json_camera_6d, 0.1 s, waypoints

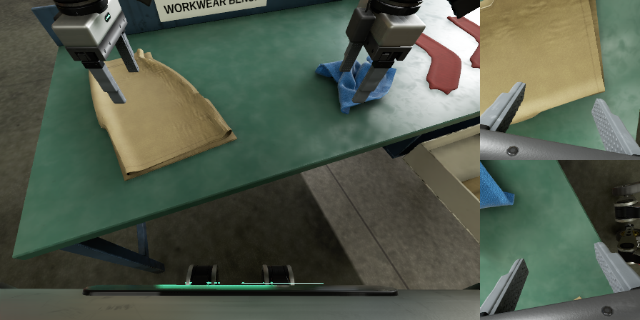R 214 -151 396, 0 54 84, 0 84 -54, 80. L -216 -150 395, 0 54 84, 0 84 -54, 81. Base. Head 0 57. Camera 643, 0 -54 -84
{"right": {"position": [0.214, -0.151, 0.396], "rotation": [1.000, 0.000, 0.002, 0.001, 0.843, -0.538], "gripper": 0.080}, "left": {"position": [-0.216, -0.150, 0.395], "rotation": [1.000, -0.003, -0.004, 0.001, 0.841, -0.540], "gripper": 0.081}, "base": [0.000, 0.000, 0.000], "head": [0.001, 1.001]}

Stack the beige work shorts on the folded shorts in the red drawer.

{"right": {"position": [0.214, -0.151, 0.396], "rotation": [1.000, 0.001, -0.003, -0.003, 0.847, -0.531], "gripper": 0.080}, "left": {"position": [-0.217, -0.150, 0.395], "rotation": [1.000, -0.001, 0.003, 0.002, 0.845, -0.536], "gripper": 0.081}, "base": [0.010, 0.000, 0.055], "head": [0.003, 1.000]}
